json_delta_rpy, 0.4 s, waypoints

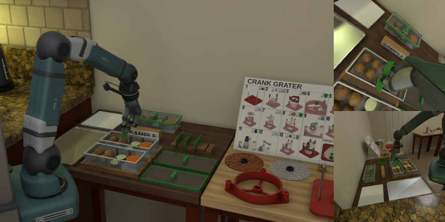R 423 191 103, -40 -24 -88, 77 43 -47, 0, tips 37 52 116, 21 44 119, 5 40 64. Base. Camera -136 -1217 797, 43 82 -38, 89 -46 -1

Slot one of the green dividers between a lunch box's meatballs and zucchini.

{"arm": {"position": {"x": 0.5, "y": 1.8, "z": -13.6}, "rotation": {"roll": 0.1, "pitch": 0.2, "yaw": -1.8}, "thumb": {"thumb_x": -6.6, "thumb_y": -1.0, "thumb_z": 1.1}, "index": {"index_x": -0.6, "index_y": 0.4, "index_z": -0.2}, "middle": {"middle_x": 0.1, "middle_y": 0.3, "middle_z": 0.4}}}
